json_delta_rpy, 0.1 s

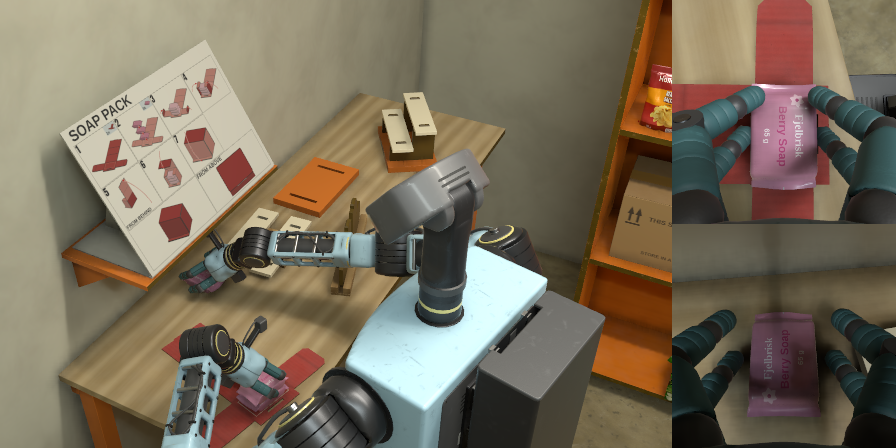R 759 -143 830, 76 9 -64, 12 -99 0, 69, tips 19 -43 131, 19 42 131, -19 43 131, -19 -42 131. L 417 3 851, -2 -58 -81, -100 4 0, 30, tips 19 25 130, 19 -21 129, -19 -33 131, -19 33 131. Base. Camera -372 733 2021, 51 -61 -60, -77 -64 -1

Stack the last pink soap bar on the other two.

{"right": {"grip": 0.54, "thumb": {"thumb_x": 0.0, "thumb_y": 6.4, "thumb_z": 0.0}, "index": {"index_x": 0.0, "index_y": -6.3, "index_z": 0.0}, "middle": {"middle_x": 0.0, "middle_y": -6.3, "middle_z": 0.0}, "ring": {"ring_x": 0.0, "ring_y": 7.2, "ring_z": 0.1}}, "left": {"grip": 0.28, "thumb": {"thumb_x": 0.0, "thumb_y": 1.0, "thumb_z": 0.5}}}
